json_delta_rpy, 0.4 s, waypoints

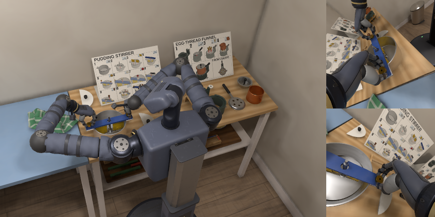R 441 38 117, 0 0 -100, 98 -22 0, 18, tips 12 30 124, 25 62 125, 4 63 125, -10 43 56, -22 42 51. L 461 262 117, -1 0 -100, 5 100 0, 18, tips 19 -30 124, 24 -64 126, 6 -62 124, -10 -43 56, -22 -42 51. Base. Camera -761 517 1520, 60 -35 -72, -45 -89 6

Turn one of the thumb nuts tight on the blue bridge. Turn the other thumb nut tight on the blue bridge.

{"right": {"position": {"x": 0.7, "y": -0.7, "z": 0.3}, "rotation": {"roll": 0.0, "pitch": 0.0, "yaw": -4.3}, "grip": 0.03, "thumb": {"thumb_x": 10.3, "thumb_y": 33.8, "thumb_z": -15.0}, "index": {"index_x": -4.1, "index_y": -16.0, "index_z": -6.0}, "middle": {"middle_x": 0.4, "middle_y": -17.6, "middle_z": -8.7}, "ring": {"ring_x": -0.1, "ring_y": 0.4, "ring_z": -0.1}, "little": {"little_x": 0.5, "little_y": -0.3, "little_z": 0.3}}, "left": {"position": {"x": -1.0, "y": -0.1, "z": 0.8}, "rotation": {"roll": 0.1, "pitch": -0.2, "yaw": -4.2}, "grip": 0.02, "thumb": {"thumb_x": -5.0, "thumb_y": -33.5, "thumb_z": -15.0}, "index": {"index_x": -3.4, "index_y": 20.1, "index_z": -7.5}, "middle": {"middle_x": -0.1, "middle_y": 13.8, "middle_z": -5.9}, "ring": {"ring_x": 0.3, "ring_y": 0.6, "ring_z": 0.2}, "little": {"little_x": 0.6, "little_y": 0.9, "little_z": 0.4}}}
